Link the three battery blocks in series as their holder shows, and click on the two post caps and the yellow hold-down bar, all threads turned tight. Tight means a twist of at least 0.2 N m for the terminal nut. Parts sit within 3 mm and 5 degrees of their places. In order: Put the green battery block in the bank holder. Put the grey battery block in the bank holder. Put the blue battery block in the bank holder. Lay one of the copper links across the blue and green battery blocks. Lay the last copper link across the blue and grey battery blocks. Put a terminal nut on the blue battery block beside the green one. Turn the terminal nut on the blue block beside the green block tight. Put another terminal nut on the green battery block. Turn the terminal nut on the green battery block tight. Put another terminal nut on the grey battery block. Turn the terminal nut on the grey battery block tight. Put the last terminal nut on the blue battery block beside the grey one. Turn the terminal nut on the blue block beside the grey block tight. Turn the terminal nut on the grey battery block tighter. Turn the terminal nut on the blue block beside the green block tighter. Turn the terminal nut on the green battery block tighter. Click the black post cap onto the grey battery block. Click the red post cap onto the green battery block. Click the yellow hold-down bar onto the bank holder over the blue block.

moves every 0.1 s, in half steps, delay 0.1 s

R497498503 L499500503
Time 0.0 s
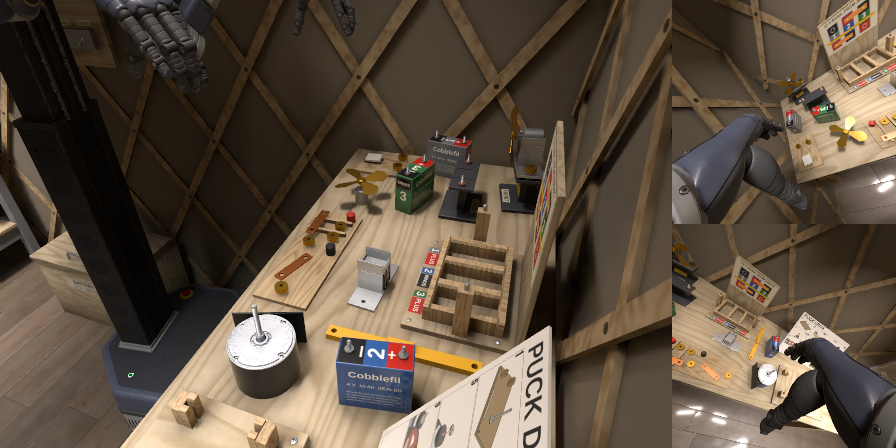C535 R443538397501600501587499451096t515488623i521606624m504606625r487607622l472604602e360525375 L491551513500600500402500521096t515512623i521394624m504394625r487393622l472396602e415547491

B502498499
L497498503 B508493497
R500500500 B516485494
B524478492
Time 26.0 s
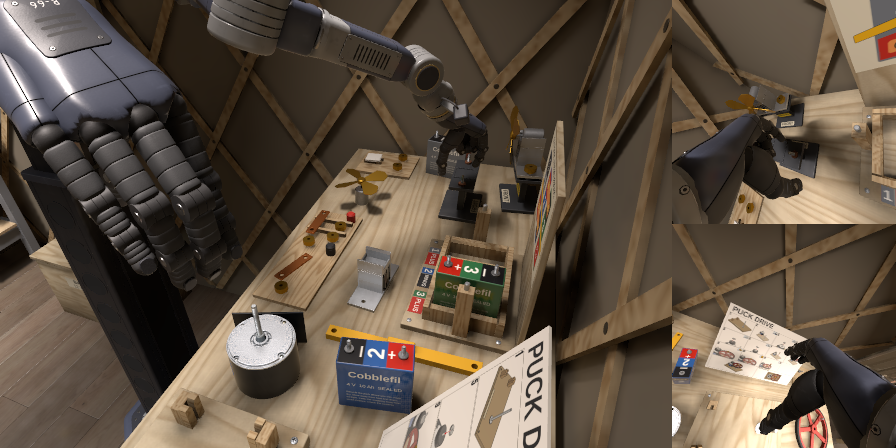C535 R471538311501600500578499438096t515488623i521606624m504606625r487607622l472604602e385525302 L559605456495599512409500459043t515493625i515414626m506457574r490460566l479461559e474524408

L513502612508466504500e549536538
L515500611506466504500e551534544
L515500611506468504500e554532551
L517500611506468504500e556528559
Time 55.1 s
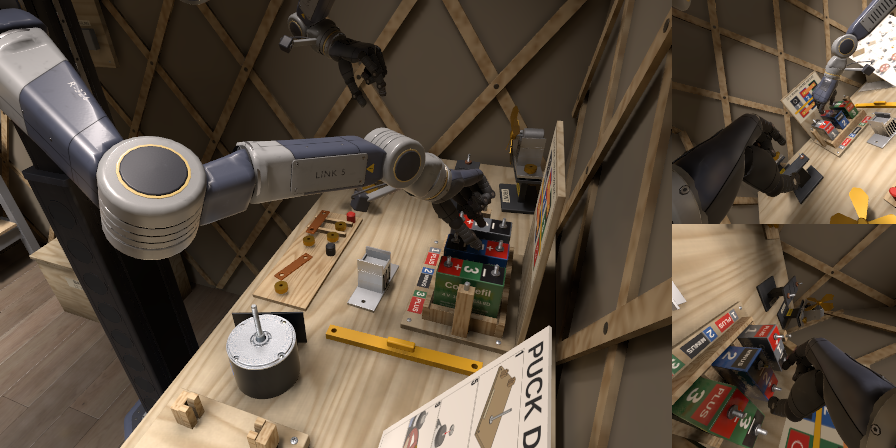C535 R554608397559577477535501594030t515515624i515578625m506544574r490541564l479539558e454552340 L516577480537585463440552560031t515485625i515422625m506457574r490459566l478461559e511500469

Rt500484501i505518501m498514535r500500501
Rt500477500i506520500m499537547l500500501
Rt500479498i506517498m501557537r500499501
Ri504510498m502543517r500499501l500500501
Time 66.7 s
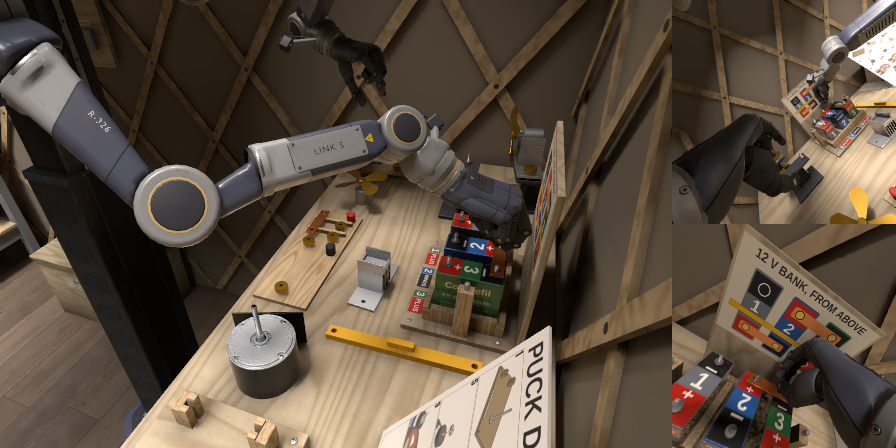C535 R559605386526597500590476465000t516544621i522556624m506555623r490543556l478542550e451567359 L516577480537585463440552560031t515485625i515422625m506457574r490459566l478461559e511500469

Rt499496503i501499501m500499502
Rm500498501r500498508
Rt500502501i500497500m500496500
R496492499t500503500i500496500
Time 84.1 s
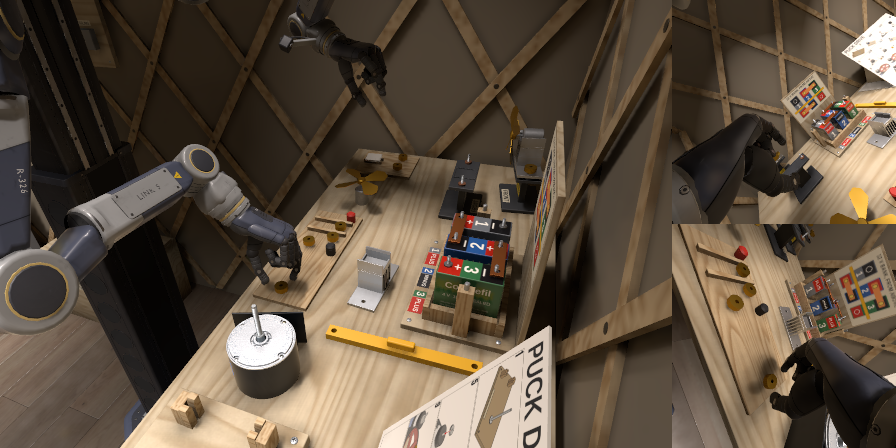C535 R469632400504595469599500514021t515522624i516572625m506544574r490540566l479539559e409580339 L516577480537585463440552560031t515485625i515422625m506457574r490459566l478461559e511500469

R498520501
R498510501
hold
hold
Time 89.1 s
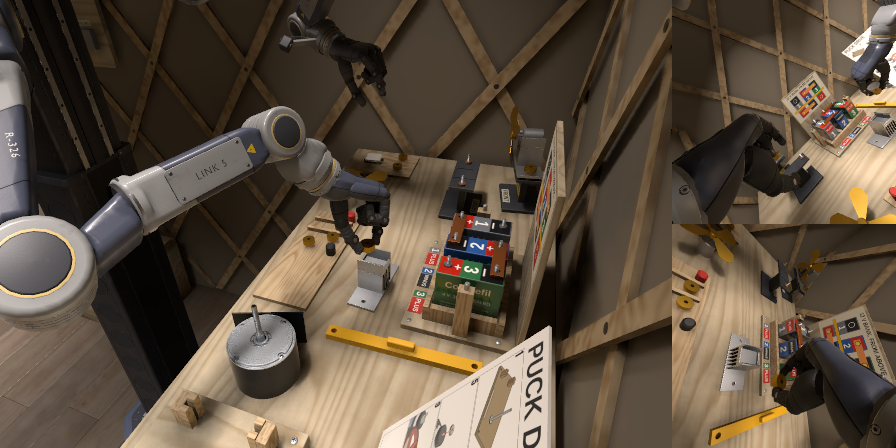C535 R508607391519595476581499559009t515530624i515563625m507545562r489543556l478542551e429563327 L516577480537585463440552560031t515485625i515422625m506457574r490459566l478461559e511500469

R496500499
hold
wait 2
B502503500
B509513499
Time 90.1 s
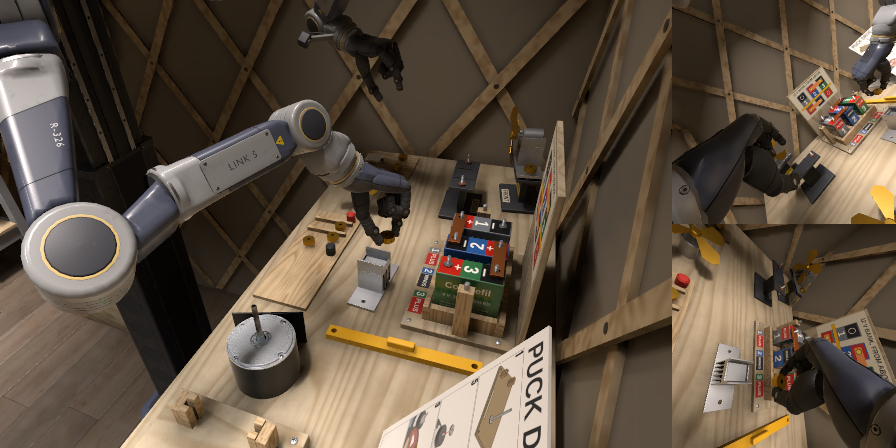C535 R523607400518595476581499558009t515530624i515563625m507545562r489543556l478542551e443564336 L531577488537585463440552561031t515485625i515422625m506457574r490459566l478461559e526500477

R497498499498500501500 B524535497
B516523497
R485494493 B507510499
hold
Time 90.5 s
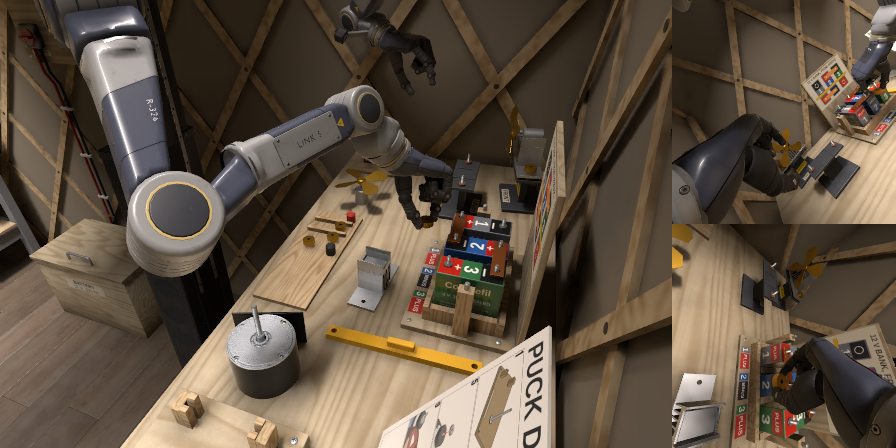C535 R535607407517595474582500558009t515530624i515563625m507545562r489543556l478542551e453563343 L544578496536585462440552561031t515485625i515422625m506457574r490459566l478461559e538500484

hold
hold
hold
R506502506
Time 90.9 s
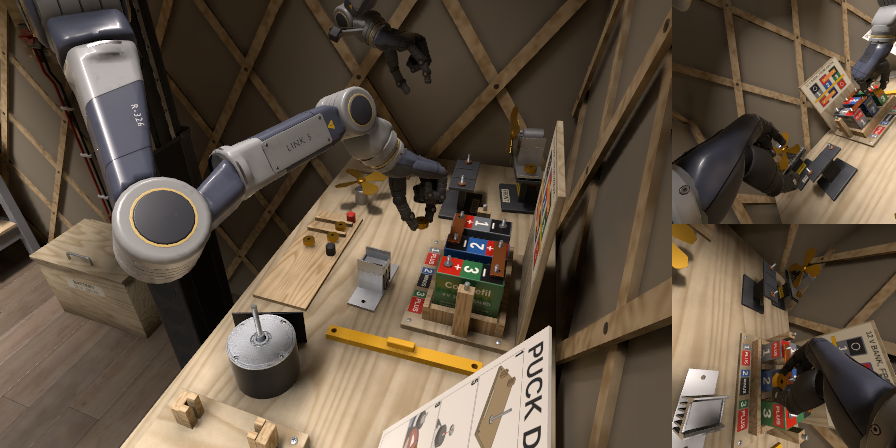C535 R533607406518595475582500558009t515530624i515563625m507545562r489543556l478542551e453563343 L542577494537585463441552561031t515485625i515422625m506457574r490459566l478461559e537500484

hold
hold
hold
hold
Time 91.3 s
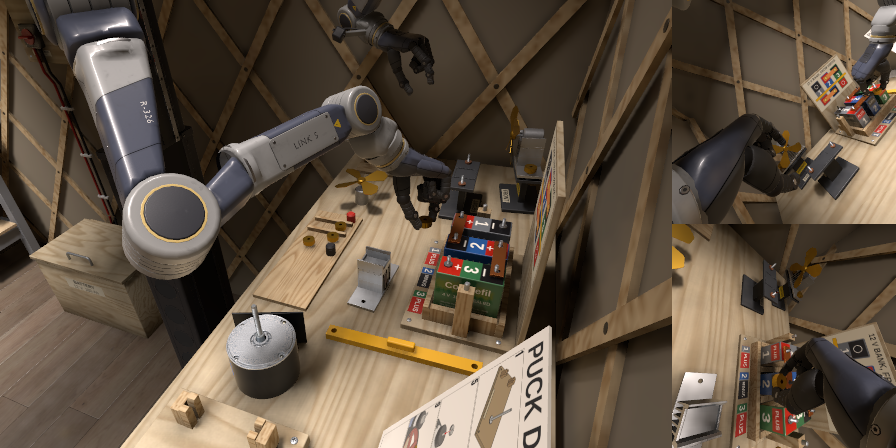C535 R534607407518595475582500558009t515530624i515563625m507545562r489543556l478542551e454563343 L543577495537585463441552561031t515485625i515422625m506457574r490459566l478461559e538500484

R503484497500494500500
R513474494500484500500
R529480486500466500500
R543492477500452500500
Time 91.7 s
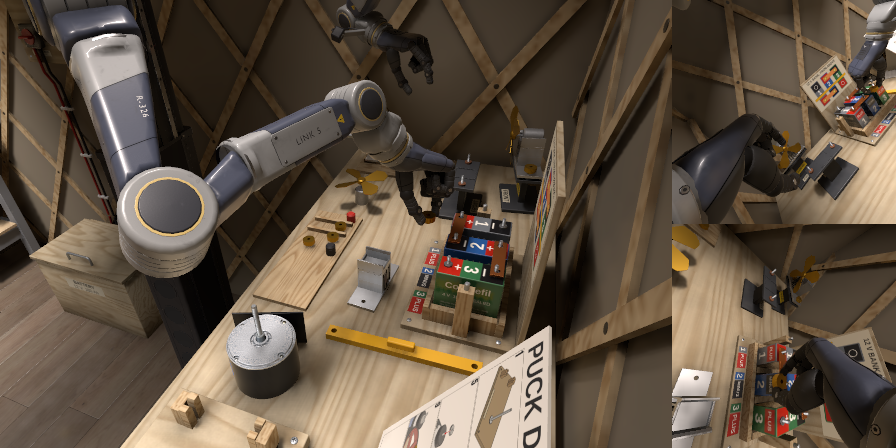C535 R537603405521595477573500568009t515530624i515563625m507545562r489543556l478542551e456558340 L543577495537585463441552561031t515485625i515422625m506457574r490459566l478461559e537500484

R561496468500452500500
R576498463501460497500
R584496462501472497500
R579498464502482499500
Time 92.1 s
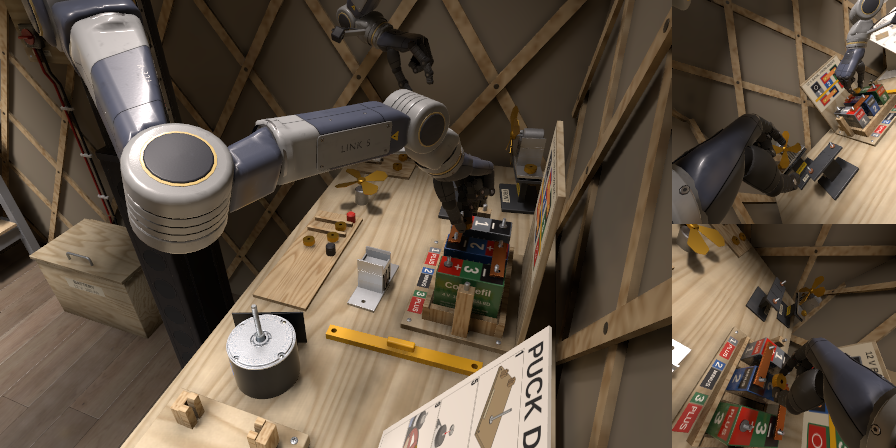C535 R554603397527595485550500587009t515530624i515563625m507545562r489543556l478542551e465547338 L543577495537585463441552561031t515485625i515422625m506457574r490459566l478461559e537500484

R555504477502490499500
R527512486499494498500
R509510495
R499502498
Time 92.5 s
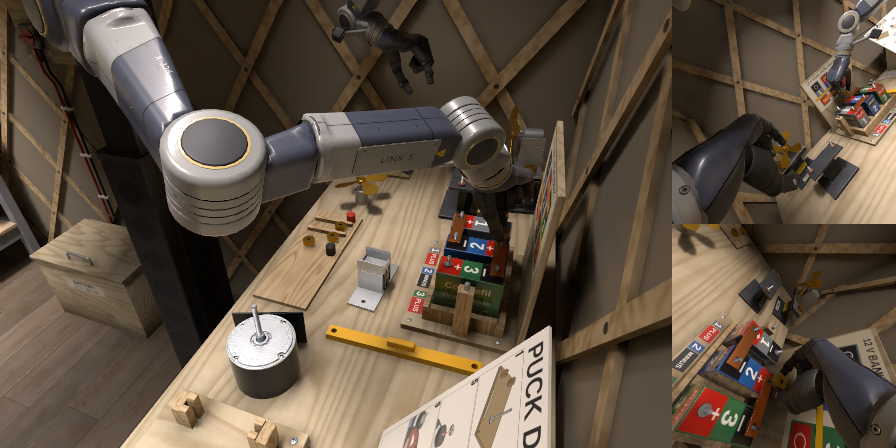C535 R562605394528595486545500589009t515530624i515563625m507545562r489543556l478542551e470547342 L543577495537585463441552561031t515485625i515422625m506457574r490459566l478461559e538500484

hold
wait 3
R496498501
hold
hold
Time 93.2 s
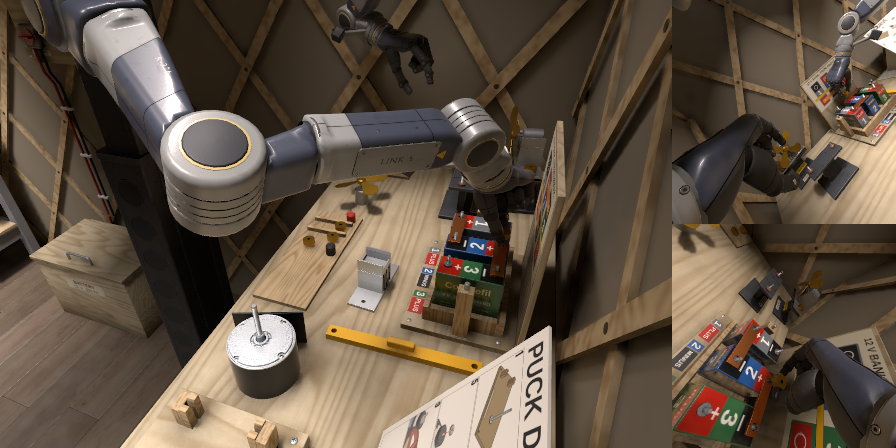C535 R562605394528595486545500589009t515530624i515563625m507545562r489543556l478542551e470547342 L543577495537585463441552561031t515485625i515422625m506457574r490459566l478461559e537500484

R498498501
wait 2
R500502500
R500508500e506498504
R498510501
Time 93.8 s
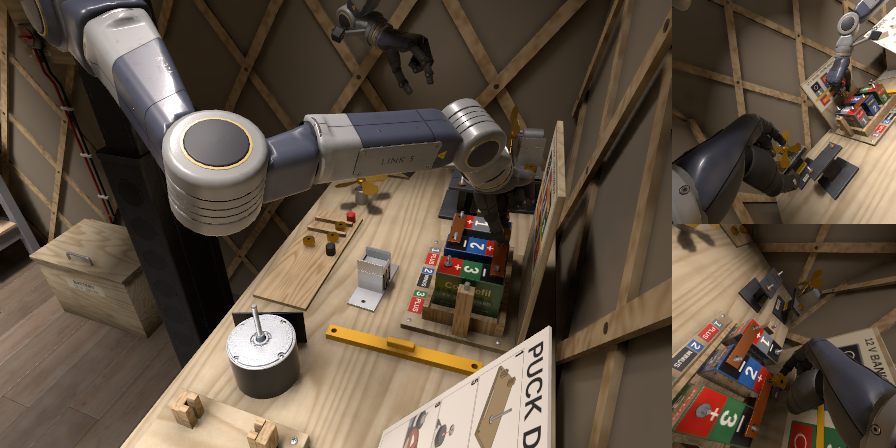C535 R563606394528595486545500589009t515530624i515563625m507545562r489543556l478542551e470547342 L543577495537585463441552561031t515485625i515422625m506457574r490459566l478461559e537500484

R498510501
R498506501
hold
hold
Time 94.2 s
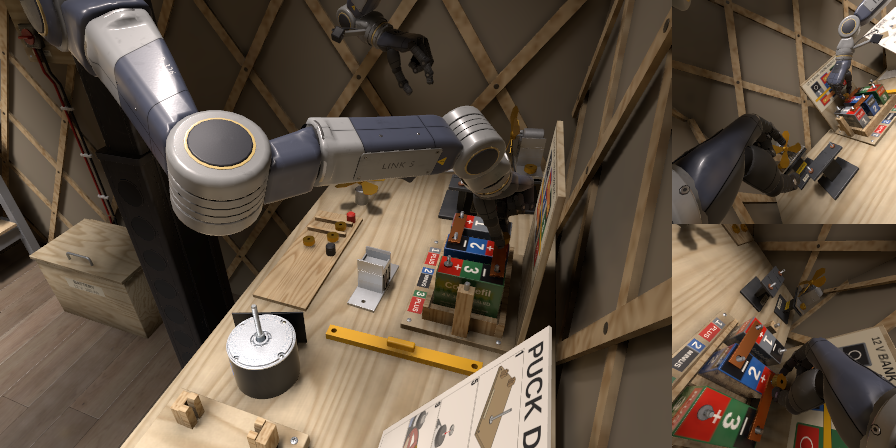C535 R563608394528595486545500589009t515530624i515563625m507545562r489543556l478542551e470548343 L543577495537585463441552561031t515485625i515422625m506457574r490459566l478461559e538500484

R497502499
R497504499500502500500
R498502501500508500500
R498500501500516500500
R499500503500536500500e494518506
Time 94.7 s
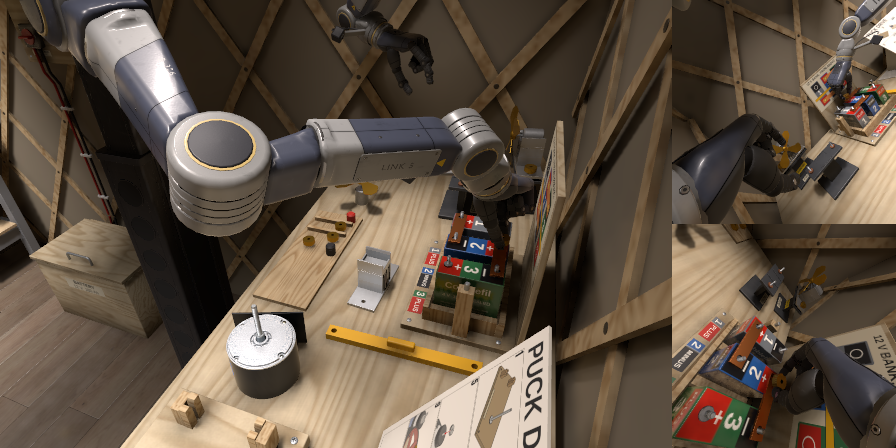C535 R563608394528595485549500587009t515530624i515563625m507545562r489543556l478542551e470548343 L543577495537585463441552561031t515485625i515422625m506457574r490459566l478461559e538500484

R499500504500556500500e488542519
R499500504500568500500
R501500504500572500500
R503498503502574499500
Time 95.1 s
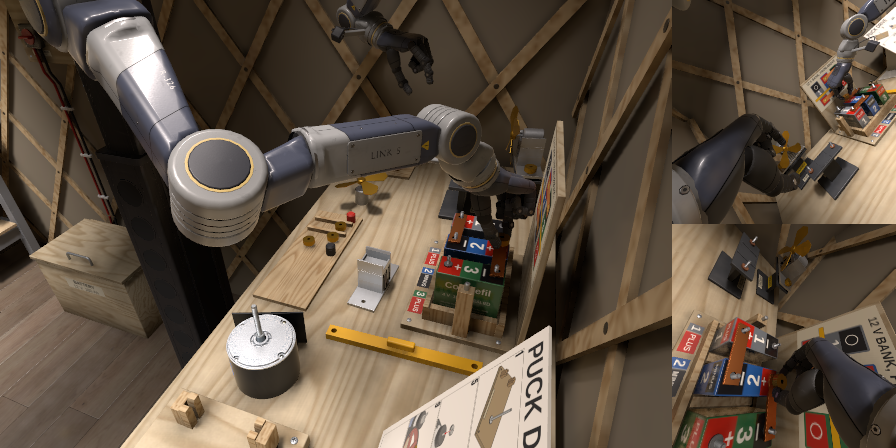C535 R563608394518595475581500559009t514530624i515563625m507545562r489543556l478542551e469555348 L543577495537585463441552561031t515485625i515422625m506457574r490459566l478461559e537500484

R503498501506570500500
R501498497515562501500
R501498496520556504500
R501498496522556503500
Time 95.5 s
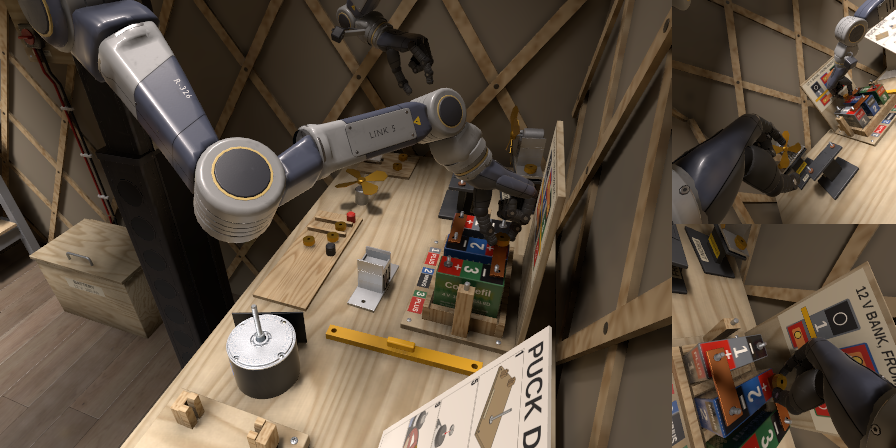C535 R563608394505597477599498513009t514530624i515563625m507545562r489543556l478542551e472560356 L543577495537585463441552561031t515485625i515422625m506457574r490459566l478461559e537500484

R500498494527572499500e513510531
R497498492532594493500
R496500495526606491500t504522492i503480493e524508551
R495500498516608490500
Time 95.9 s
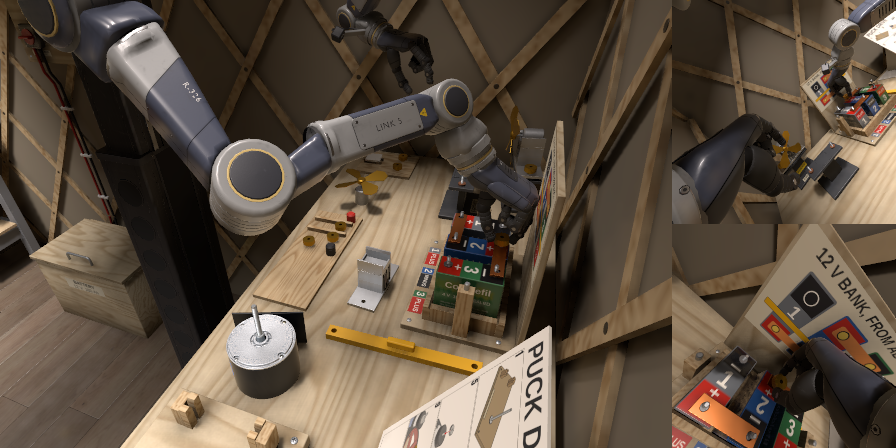C535 R563608394499600498588500453009t514530624i515563625m507545562r489543556l478542551e475563364 L543577495537585463441552561031t515485625i515422625m506457574r490459566l478461559e537500484

R493500498514610485500
R491500499516610473500e526496563
R490500501510608467500e527490565
R491502503503608467500e535480577
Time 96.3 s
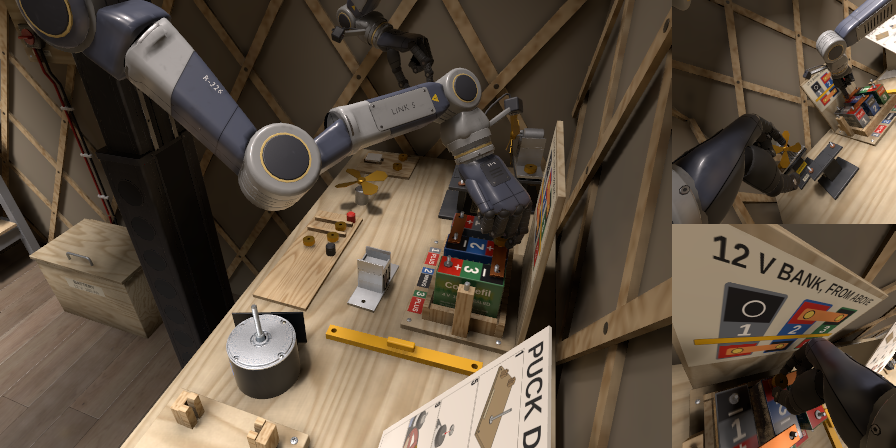C535 R563608394517598504525500403009t515530624i515563625m507545562r489543556l478542551e481562378 L543577495537585463441552561031t515485625i515422625m506457574r490459566l478461559e538500484

R493502505500596477500e541464583
R498500505501576491500
R497500503501552497500
R496500501500524500500
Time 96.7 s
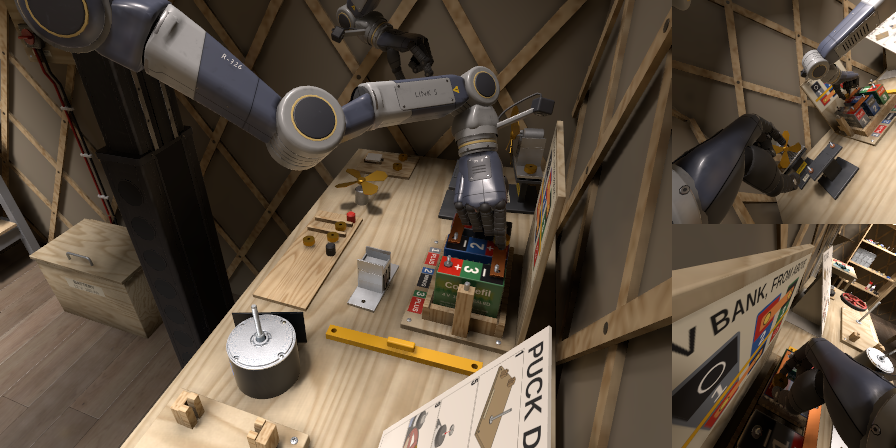C535 R563609394528595488460500408009t515531624i515564625m507545562r489543556l478542551e489553395 L543577495537585463441552561031t515485625i515422625m506457574r490459566l478461559e537500484

hold
R496498499
hold
hold
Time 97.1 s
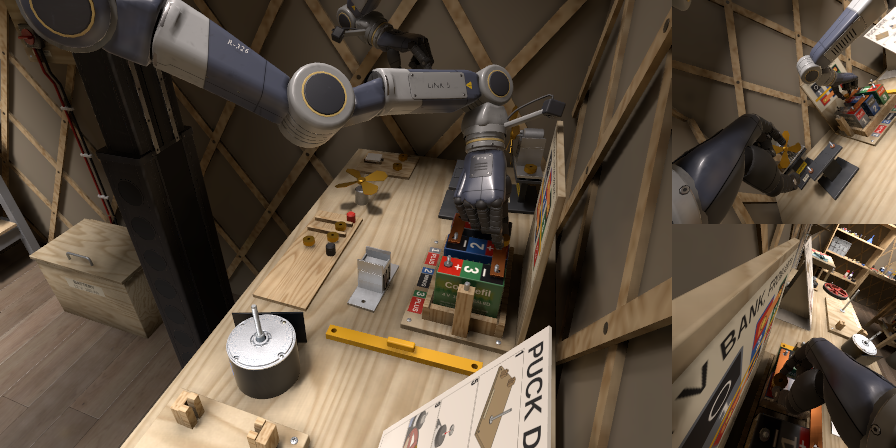C535 R563609394527595486455500411009t516531624i515564625m507545562r489543556l478542551e490552396 L543577495537585463441552561031t515485625i515422625m506457574r490459566l478461559e537500484

R496500499500498500500t501512497i502487497
R496500499500492500500t500501500i500499500
R497500497502470499500t500499500i500501500
R496500495502446499500t500497500i500502500
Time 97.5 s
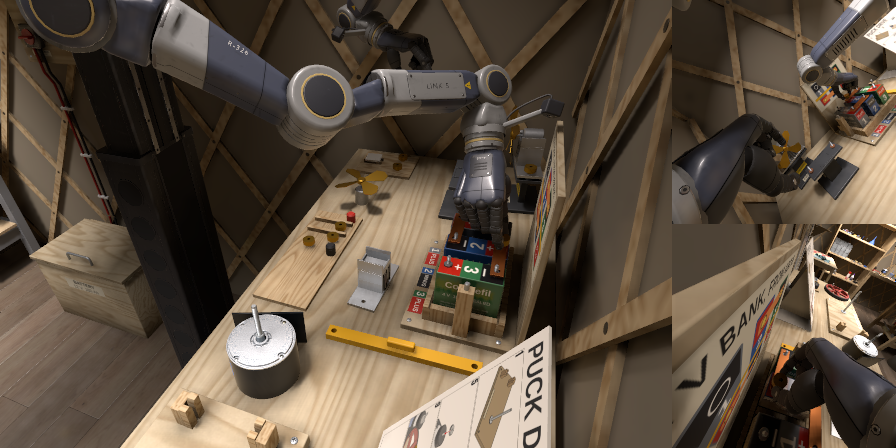C535 R563609394527595488460500408010t516530624i515566626m507545562r489543556l478542551e488555392 L543577495537585463441552561031t515485625i515422625m506457574r490459566l478461559e537500484

R498498494501426508500t499497500i500502500
R502498493498412520500e468526426
R502498495490404527500t500499500i500500499
R502498499480402528500t500499500m500499503r500498502l500499502
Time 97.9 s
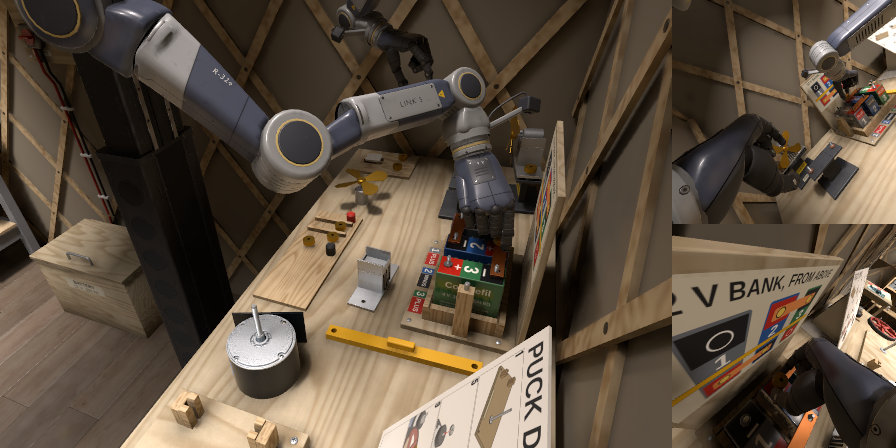C535 R563609394520598502518498402014t516527624i515568626m507545562r489543556l478542551e480563376 L543577495537585463441552561031t515485625i515422625m506457574r490459566l478461559e537500484

R503498501477402520500m500498507r500499504l500499503
R500498500481402513500t499498500m500498508r500498507l501498505e466506433
R497498499484402508500m500500504l501499503
R497498499481402507500m500500502r500500503e466494438
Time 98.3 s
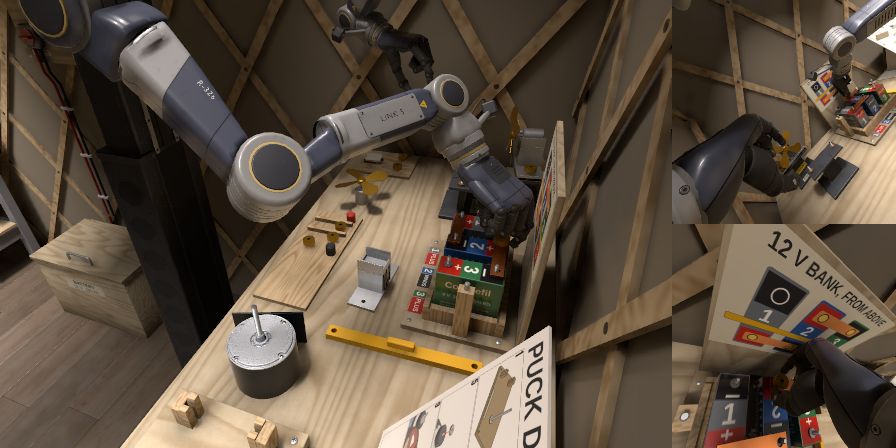C535 R563609394506600496581493442014t516526624i515568625m507543569r490541561l478540555e473564363 L543577495536585463441552561031t515485625i515422625m506457574r490459566l478461559e537500484

R497500503472404510500m500500502r500500502l500500502
R498500505459404510500m500499503r500500502e500468456
R498500505464404506500m500500502
R496500501477406506500m500500502r500500502l501500501e496458451
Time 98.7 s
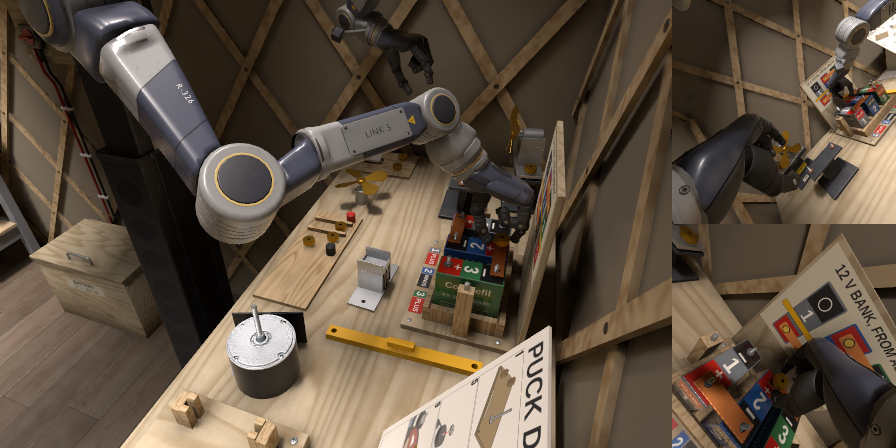C535 R563609394509597476599495514015t515525624i515568625m507542572r490541564l478540558e470558352 L543577495537585463441552561031t515485625i515422625m506457574r490459566l478461559e537500484

R495498498489414506500
R494498494497426503500m499501501r500499501
R495498493500434500500m499501501l500499501
R498498494502438499500
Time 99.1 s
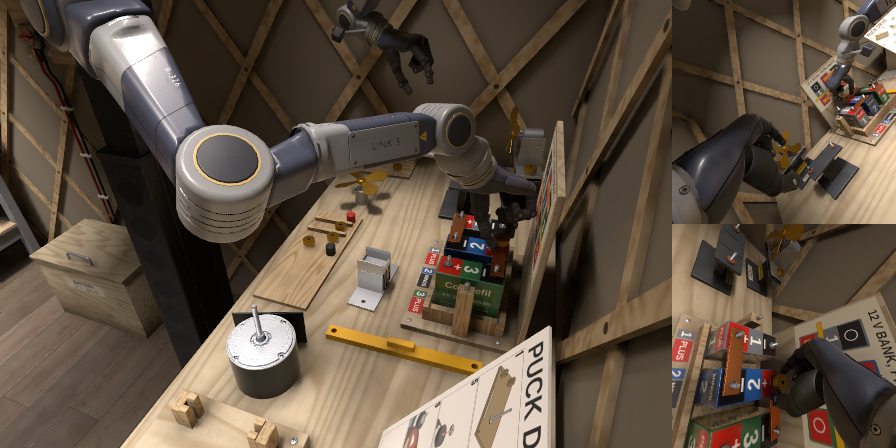C535 R563609394521595477572501569015t515525624i515568625m506542573r490540566l479540558e469551344 L543577495537585463441552561031t515485625i515422625m506457574r490459566l478461559e537500484

R498498494502438499500m500501501
R497496497500436500500
R496498499500434500500
R497498499502434499500
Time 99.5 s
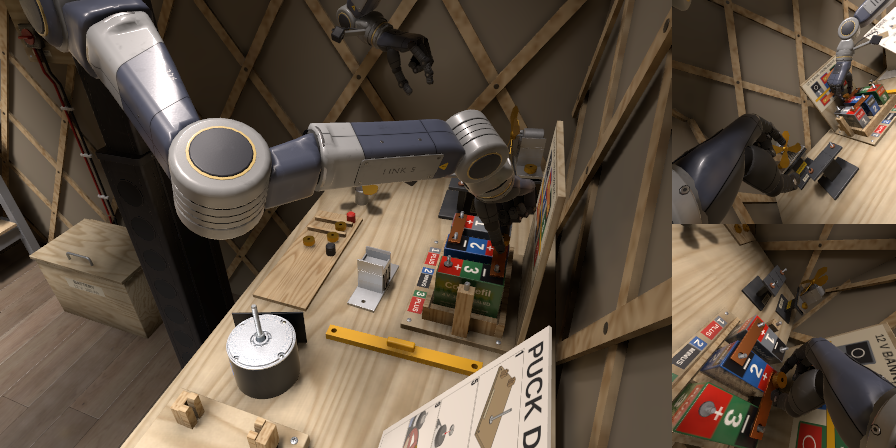C535 R563609393529595490533500595015t515525624i515568625m506543574r490540566l478539559e472550346 L543577495537585463441552561031t515485625i515422625m506457574r490459566l478461559e537500484

R497498499501448497500
R496498501499474498500
hold
hold
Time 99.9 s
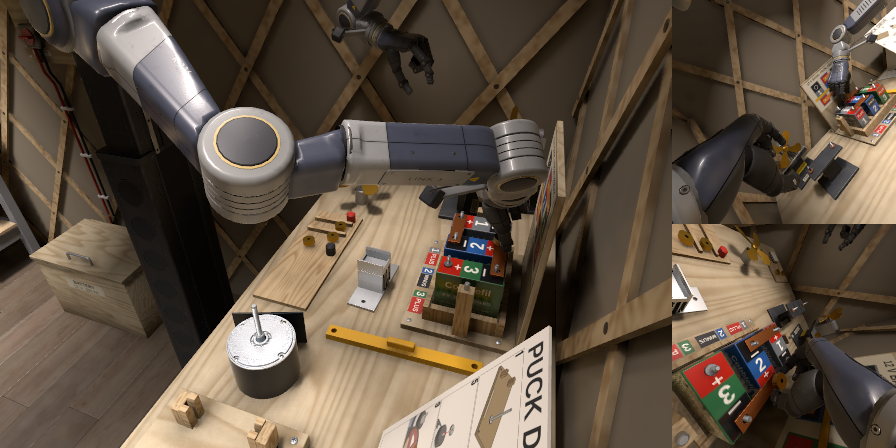C535 R563609394531595500503500600015t515525624i515568625m506543574r490540566l478539559e476549350 L543577495537585463441552561031t515485625i515422625m506457574r490459566l478461559e537500484

R497498497500500500500
hold
hold
Rt500503500i500496500
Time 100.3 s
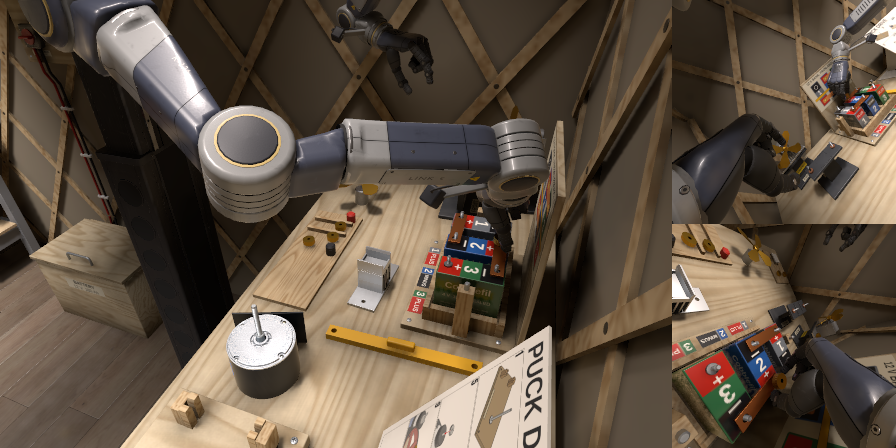C535 R563609394531595500503500600015t515525624i515568625m506543574r490540566l478539559e476549350 L543577495537585463441552561031t515485625i515422625m506457574r490459566l478461559e537500484

R496498499500502500500
R496498499i500496500
R497500499500504500500t500503500i501495500e501496497
R498500501500512500500i501500500e495496493
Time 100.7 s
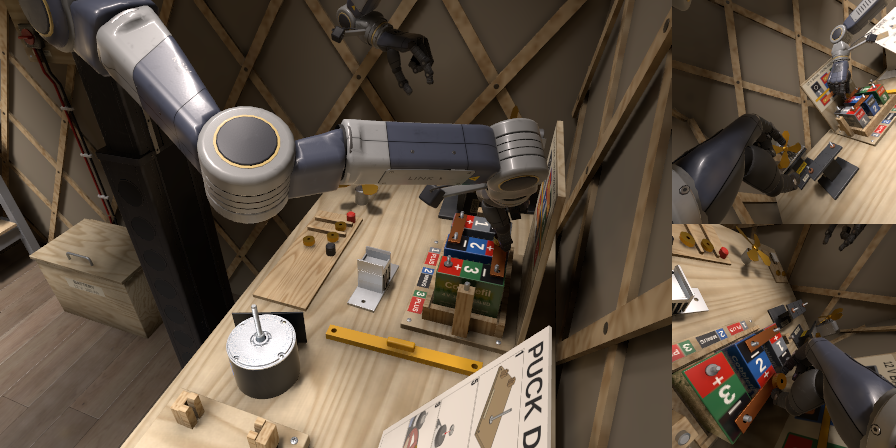C535 R563609394531595499504500600011t515528624i515565626m506543574r490540566l478539559e476549349 L543577495537585463441552561031t515485625i515422625m506457574r490459566l478461559e537500484

R498498501500522500500t500501500i500497499
R496500501500542500500t501505499i501493498m500500499r500500499l501500499
R496500501500560500500t501509498i501488497m500500497r500500497l501501497
R497500503500568500500t501508498i501491498e476506481
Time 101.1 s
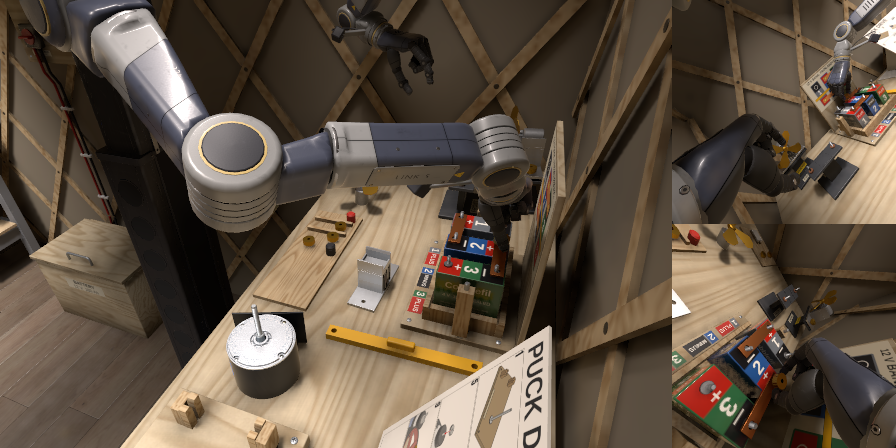C535 R563609394529595490534500594010t515529624i516564625m506544573r490540565l479539558e471550345 L543577495537585463441552561031t515485625i515422625m506457574r490459566l478461559e538500484

R499500503500570500500t502509498i501490498m500500497r500500497l501500497e481524500
R499498503500570500500t502511497i501489497m500500497r500500497l501500498e486536515
R501498502500572500500t503511497m500500497l500500498
R501498502500572500500m500500497r500500497l500500498
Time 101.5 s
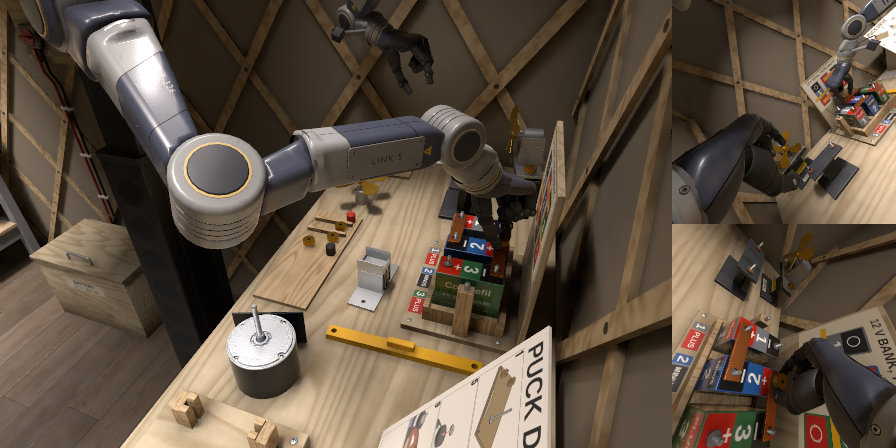C535 R563609394519595477577500564009t514529624i515563625m506544569r490540561l479540555e468556347 L543577495537585463441552561031t515485625i515422625m506457574r490459566l478461559e537500484

R501498502505578502500m500500497l500500498
R502498499514590504500m500500497r500501497l500501498
R502498495527596504500e521518550
R500498494540598501500m500500497r500501498l500501499
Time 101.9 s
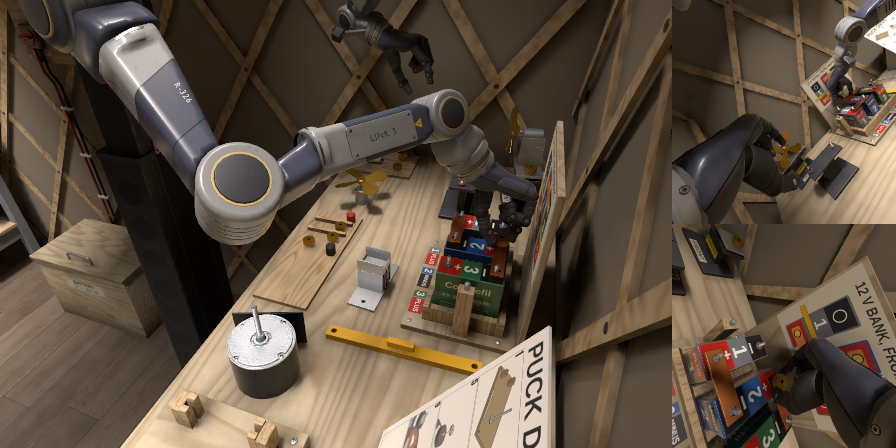C535 R563609394502598481600499504010t515529624i515563625m506544565r490540558l478541552e471561356 L543577495537585463441552561031t515485625i515422625m506457574r490459566l478461559e537500484

R497498492537598496500
R496498495521598495500e528506550
R495498498514598493500m500501499r500501499l500501499
R496498499513598489500
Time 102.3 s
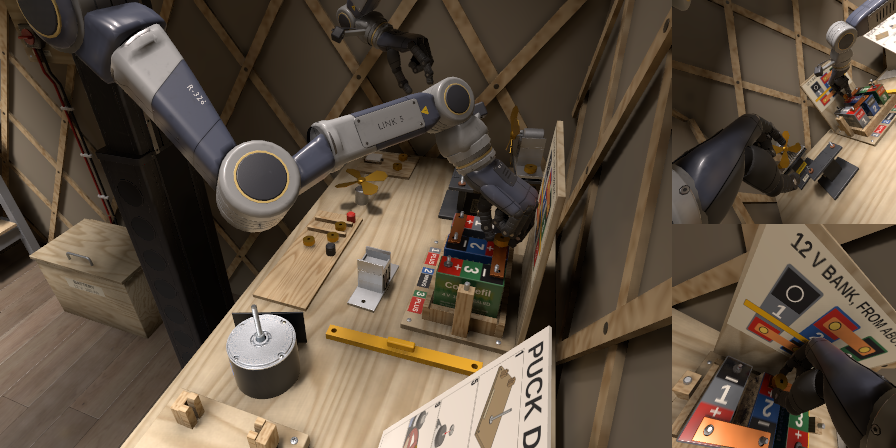C535 R563609393502600502576500435010t515529624i515563625m506544563r490541557l478541551e475564367 L543577495537585463441552561031t515485625i515422625m506457574r490459566l478461559e537500484

R494500500515598482500e530492557
R490500501514598474500r500502499
R490500501509598471500
R491500505504598473500
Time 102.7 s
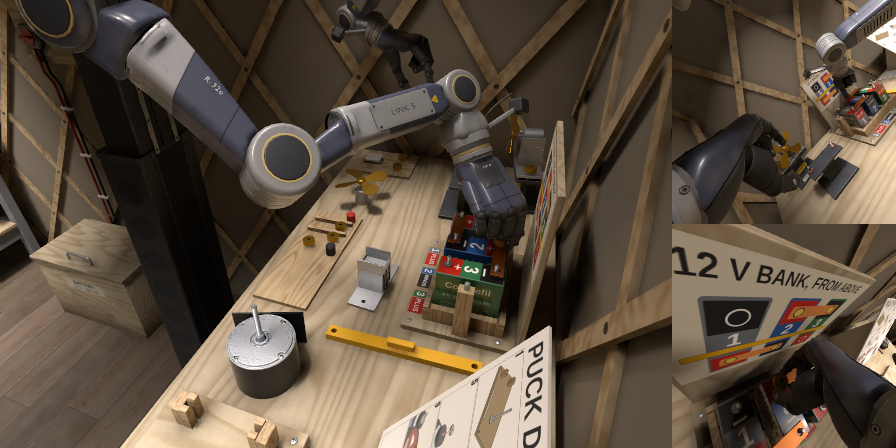C535 R563609393523597503512500401010t514529624i515563625m506545563r490543556l478542551e480563379 L543577495537585463441552561031t515485625i515422625m506457574r490459566l478461559e537500484

R494500506500590481500
R498500505499576492500
R498498505500552500500
R495498504501524502500t505511497
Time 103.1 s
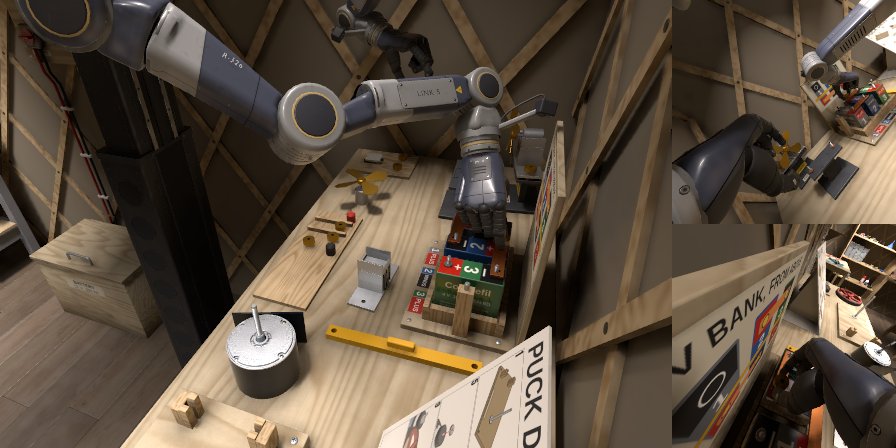C535 R563609394529595487458500409010t514530624i515564625m506545563r490543556l478542551e489554395 L543577495537585463441552561031t515485625i515422625m506457574r490459566l478461559e537500484

hold
hold
hold
R496498501500498500500t501505499i501494499
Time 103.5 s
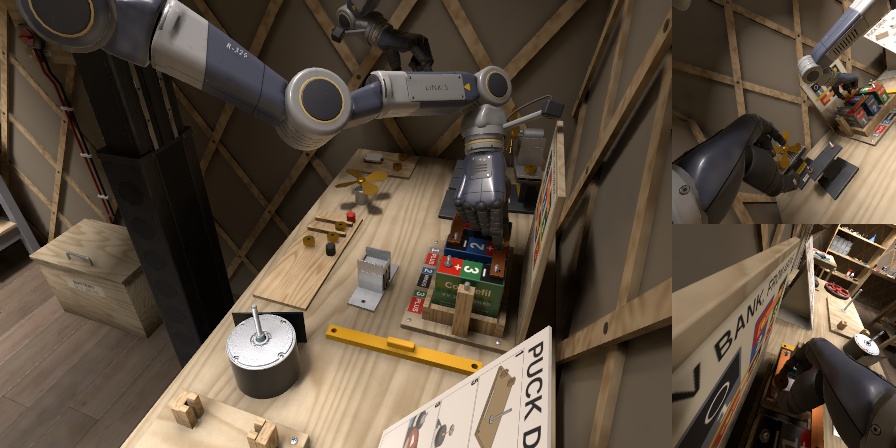C535 R563609394528595486455500411010t516530624i515564625m506545563r490543556l478542551e489553396 L543577495537585463441552561031t515485625i515422625m506457574r490459566l478461559e537500484

R498498501500492500500t499500500i500501500
R497498497502470499500t499498500i500501500e483528457
R496500495501444502500t500497500i500502500
R496500495499424511500t500497500
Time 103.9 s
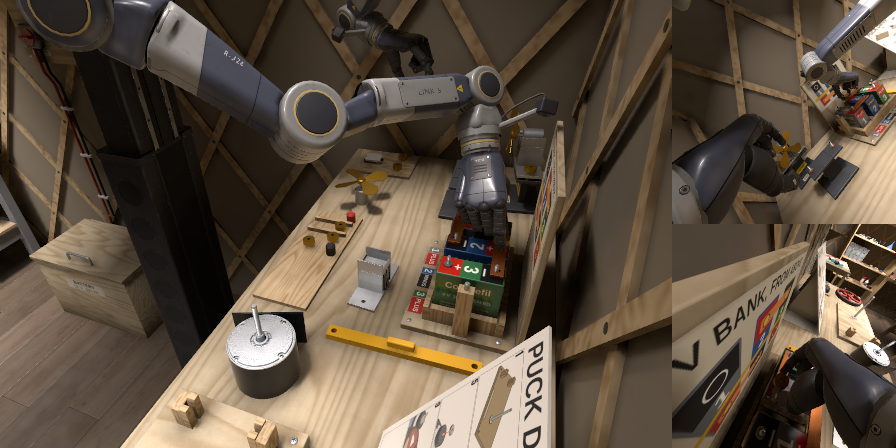C535 R563609394530595493477500403013t515528624i515567626m506545563r490543556l478542551e485559388 L543577495537585463441552561031t515485625i515422625m506457574r490459566l478461559e538500484

R500498494499410522500
R501496497491404529500m500500502r500499501l500499501e475514434
R503498501480402528500m500499506r500499502
R503498501477402520500i500501500m500498507r500498506l501498505
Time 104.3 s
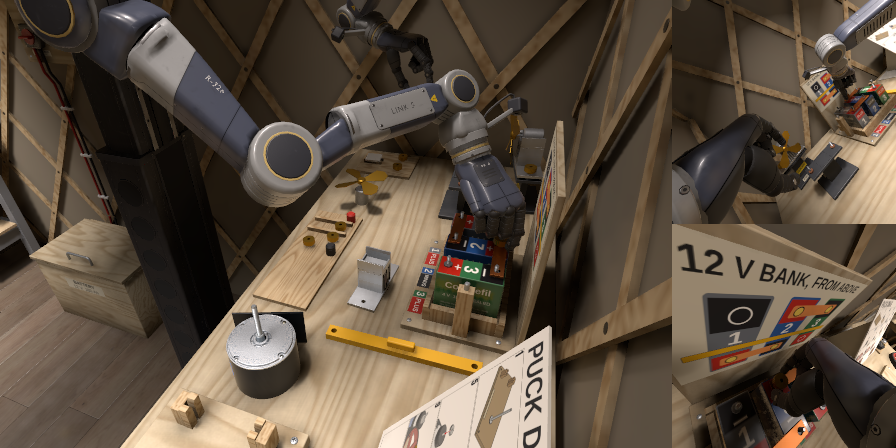C535 R563609394511599501547496412015t515526624i515568626m506544565r490542557l478541551e479564374 L543577495537585463441552561031t515485625i515422625m506457574r490459566l478461559e537500484

R498498501481402511500t500499501m500500504r500499504l501499503e463508437
R496498499482402508500m500500502r500499507l501499506
R496500499482402508500m500500502r500499505e468494439
R497500503471404508500m500500502r500499503l500499504
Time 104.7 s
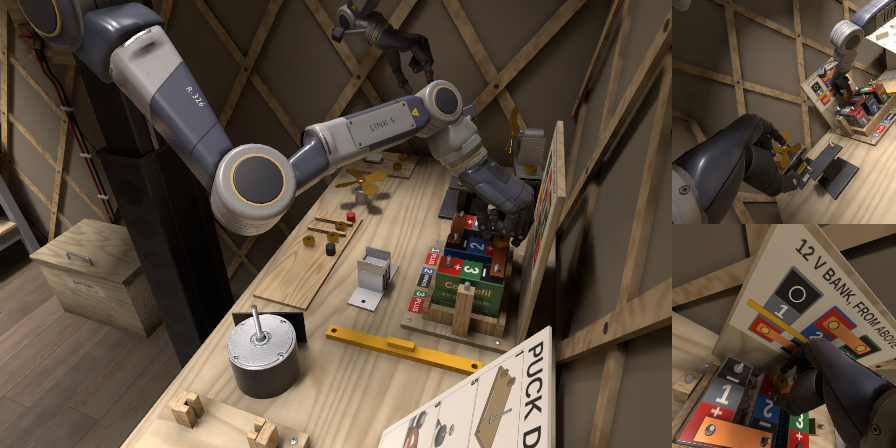C535 R563609394505600492595493469016t515525625i515569626m507543570r490541564l479539558e471564360 L543577495537585463441552561031t515485625i515422625m506457574r490459566l478461559e538500484

R498498505458404508500m500500502r500500502e500468456
R498500505464404506500m500500502
R496500501479406505500m500500502
R493498498489416506500m500500502e496456453
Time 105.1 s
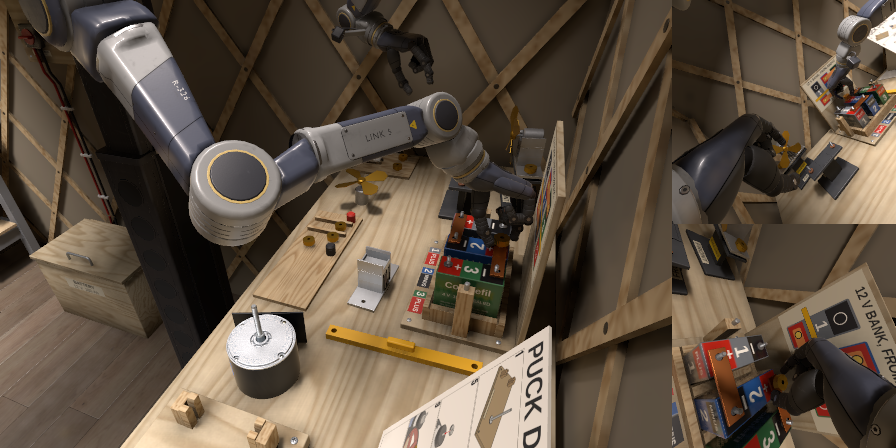C535 R563609395514595474591498542016t515525625i515569626m507543572r490541566l478539560e469557350 L543577495537585463441552561031t515485625i515422625m506457574r490459566l478461559e538500484

R494498494496426501500m500500502
R495498493500432500500
R498498494503436501500
R498498494502434499500
